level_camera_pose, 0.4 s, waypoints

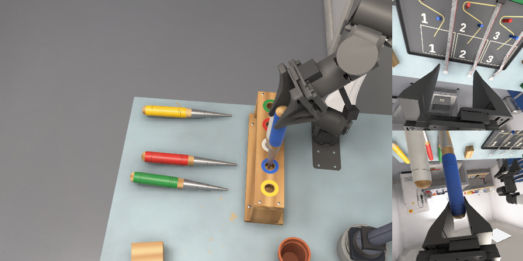R 139 690 437, -81 53 -23, 26 -2 -97, 27. L -78 869 18, -6 100 -2, -10 -2 -99, 75. Camera 1795, -2 86 51, 100 2 0
R535672359419553477526498403027 L480717254494600498490498401075

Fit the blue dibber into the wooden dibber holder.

R535673359418553476526497404017
